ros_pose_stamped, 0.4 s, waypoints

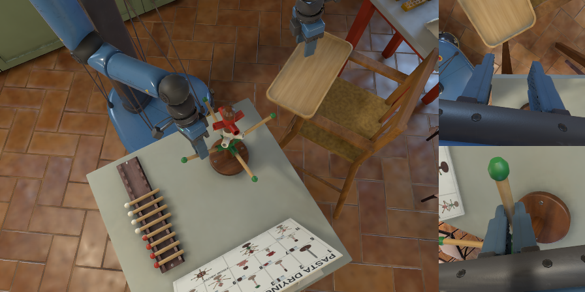R 523 -289 948, 42 -23 -88, -83 30 -48, 10. L 638 114 1056, 11 7 -99, 76 -65 4, 44. Base. Camera 766 -554 1859, -21 31 -93, 86 51 -3
right_pose: {position: {x: 0.5233, y: -0.2894, z: 0.9483}, orientation: {x: -0.551, y: 0.797, z: -0.221, w: 0.114}}
right_gripper: {position: 0.0098}
left_pose: {position: {x: 0.6379, y: 0.1138, z: 1.0558}, orientation: {x: -0.905, y: -0.421, z: -0.066, w: 0.010}}
left_gripper: {position: 0.0436}
base: {forward: 0.0000, left: 0.0000, turn_left: 0.000}

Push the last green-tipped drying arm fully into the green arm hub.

right_pose: {position: {x: 0.5294, y: -0.2813, z: 0.9434}, orientation: {x: -0.555, y: 0.796, z: -0.212, w: 0.119}}
right_gripper: {position: 0.0054}
left_pose: {position: {x: 0.6421, y: 0.1168, z: 1.0526}, orientation: {x: -0.905, y: -0.421, z: -0.063, w: 0.010}}
base: {forward: 0.0002, left: 0.0001, turn_left: 0.002}
